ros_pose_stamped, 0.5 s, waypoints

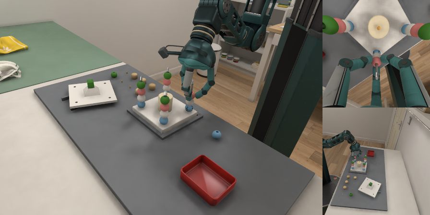R 328 261 100, 0 -1 -100, -50 -87 0, 20, tips 0 -19 152, 17 10 152, -15 8 152. Base. Camera 425 835 429, -1 -83 -56, -100 -2 5
pose: {position: {x: 0.3279, y: 0.2611, z: 0.0996}, orientation: {x: 0.966, y: -0.258, z: 0.001, w: 0.002}}
gripper: {position: 0.0199}
thumb: {thumb_x: 0.0000, thumb_y: -0.0187, thumb_z: 0.1515}
index: {index_x: 0.0166, index_y: 0.0096, index_z: 0.1521}
middle: {middle_x: -0.0146, middle_y: 0.0084, middle_z: 0.1516}
base: {forward: 0.0000, left: 0.0000, turn_left: 0.000}

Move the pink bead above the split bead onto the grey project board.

pose: {position: {x: 0.3280, y: 0.2610, z: 0.1314}, orientation: {x: 0.967, y: -0.253, z: -0.002, w: -0.001}}
gripper: {position: 0.0040}
thumb: {thumb_x: 0.0000, thumb_y: -0.0076, thumb_z: 0.1474}
index: {index_x: 0.0006, index_y: 0.0006, index_z: 0.1442}
middle: {middle_x: -0.0015, middle_y: 0.0014, middle_z: 0.1445}
base: {forward: 0.0001, left: 0.0000, turn_left: 0.000}
